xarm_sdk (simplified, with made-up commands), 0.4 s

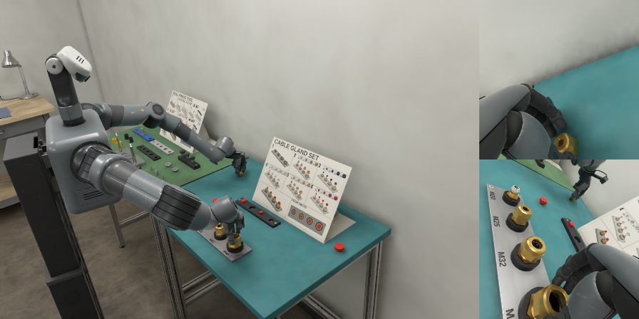R 464 -168 70, 4 -1 -100, 57 82 1, 38, tips 17 19 124, 26 74 125, 6 74 124, -14 43 57. L 723 337 27, 0 0 -100, -74 -67 0, 30, tips 17 -24 124, 26 -70 124, 6 -70 124, -13 -40 66. Base. Camera 68 -1247 959, 34 82 -45, 90 -42 -9
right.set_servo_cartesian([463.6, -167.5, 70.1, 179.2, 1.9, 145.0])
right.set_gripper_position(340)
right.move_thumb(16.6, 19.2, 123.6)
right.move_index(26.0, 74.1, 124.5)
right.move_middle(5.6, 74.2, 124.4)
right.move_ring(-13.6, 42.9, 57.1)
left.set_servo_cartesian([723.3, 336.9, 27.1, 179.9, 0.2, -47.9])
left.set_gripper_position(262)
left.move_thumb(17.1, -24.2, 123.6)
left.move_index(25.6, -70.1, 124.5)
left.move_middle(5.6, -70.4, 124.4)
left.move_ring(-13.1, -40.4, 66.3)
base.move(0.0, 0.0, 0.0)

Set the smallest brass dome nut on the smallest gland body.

right.set_servo_cartesian([462.7, -167.6, 64.6, 179.2, 1.9, 145.0])
right.set_gripper_position(210)
right.move_thumb(18.5, 35.9, 120.5)
right.move_index(25.0, 65.5, 122.8)
right.move_middle(5.6, 66.3, 122.4)
right.move_ring(-13.3, 42.1, 57.7)
left.set_servo_cartesian([722.8, 336.5, 26.3, 179.9, 0.2, -47.9])
left.set_gripper_position(279)
left.move_thumb(17.0, -23.1, 123.5)
left.move_index(25.6, -71.1, 124.5)
left.move_middle(5.6, -69.7, 124.5)
left.move_ring(-13.1, -40.4, 67.3)
